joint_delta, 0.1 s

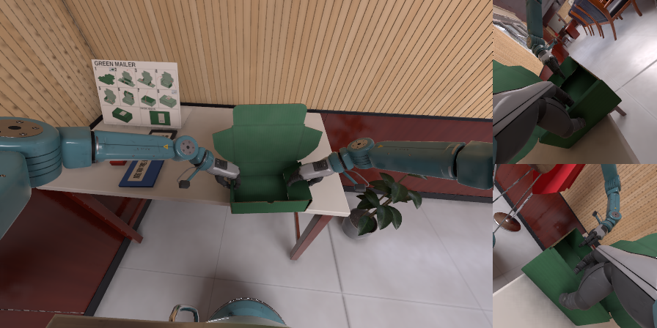R joints 90 38 -122 72 -12 43 63, 519 -159 832, 14 26 -96, -12 96 25, 29, tips 16 17 124, 15 78 125, 6 44 71. L joints 89 32 -115 84 -51 26 114, 504 72 831, 8 -11 -99, -8 99 -11, 0, tips 17 -38 123, 21 -56 124, 7 -45 62. Torso joints 304. Base. Head 3 49. Camera 147 4 1357, 66 3 -75, 5 -100 0

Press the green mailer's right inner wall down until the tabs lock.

R493497500490498502496485t500504499i501493499m500499501 L493501501498500500495500t504468483i502532481m500500501 B500500500 E500500
